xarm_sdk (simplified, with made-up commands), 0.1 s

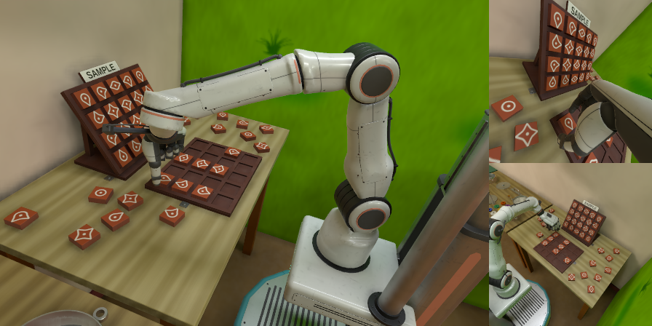R 622 86 75, 2 -4 -100, 52 -85 4, 36, tips 21 27 177, 21 107 178, 8 62 105, -14 58 93, -31 57 82. Base. Camera 229 711 602, 19 -82 -55, -94 -31 14
arm.set_servo_cartesian([622.0, 86.1, 74.6, 177.5, 0.4, 31.3])
arm.set_gripper_position(225)
arm.move_thumb(21.2, 27.1, 176.6)
arm.move_index(21.4, 106.7, 178.5)
arm.move_middle(8.4, 62.1, 104.8)
arm.move_ring(-13.8, 57.9, 92.8)
arm.move_little(-30.7, 56.7, 82.3)
base.move(0.0, 0.0, 0.0)

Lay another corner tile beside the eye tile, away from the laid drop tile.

arm.set_servo_cartesian([649.0, 128.3, 75.1, 178.4, -0.2, 40.5])
arm.move_thumb(21.1, 27.7, 176.7)
arm.move_index(21.3, 106.5, 178.4)
arm.move_middle(8.3, 62.3, 104.8)
arm.move_ring(-13.8, 58.0, 92.9)
arm.move_little(-30.5, 56.2, 83.6)
